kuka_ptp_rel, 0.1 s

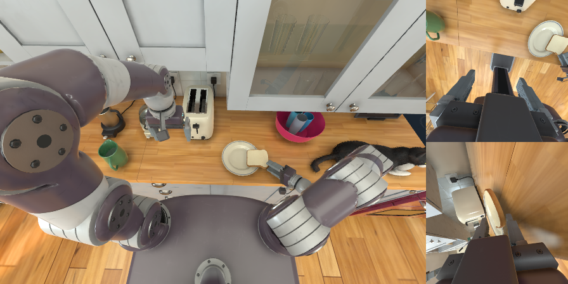R joints 56 71 33 87 -94 -67 77, 369 -280 961, 68 63 -38, -27 -27 -93, 40. L joints -10 -1 -1 129 0 53 10, 319 141 1301, 0 0 -100, 0 -100 0, 94. Torso joints 917. Camera 9 -1 1778, 52 2 -85, 3 -100 0

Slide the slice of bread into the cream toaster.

R: PTP_REL {A1 -1.78, A2 0.19, A3 0.12, A4 -0.24, A5 1.78, A6 -0.37, A7 -0.07}
L: PTP_REL {A1 -0.05, A2 -0.01, A3 0.00, A4 0.01, A5 -0.01, A6 0.01, A7 0.05}
